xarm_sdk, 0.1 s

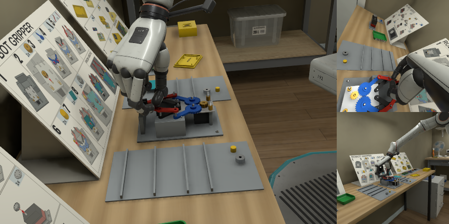R 723 19 862, -2 -1 -100, 80 59 -2, 0, tips 24 53 155, 26 79 157, 9 64 89, -15 61 79, -31 60 72. Camera 914 695 1255, -28 -82 -50, -93 36 -9
arm.set_servo_cartesian([722.8, 18.5, 862.2, -178.6, -0.2, 126.4])
arm.set_gripper_position(0)
arm.move_thumb(24.3, 52.9, 154.7)
arm.move_index(25.8, 79.2, 157.0)
arm.move_middle(9.4, 63.9, 89.0)
arm.move_ring(-14.7, 60.9, 79.2)
arm.move_little(-31.3, 59.8, 71.9)

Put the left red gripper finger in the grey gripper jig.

arm.set_servo_cartesian([723.1, 18.9, 858.6, -178.6, -0.3, 126.3])
arm.move_thumb(24.9, 60.9, 151.1)
arm.move_index(26.9, 72.2, 153.4)
arm.move_middle(9.4, 63.0, 89.6)
arm.move_ring(-15.1, 61.4, 78.9)
arm.move_little(-30.6, 59.7, 71.8)
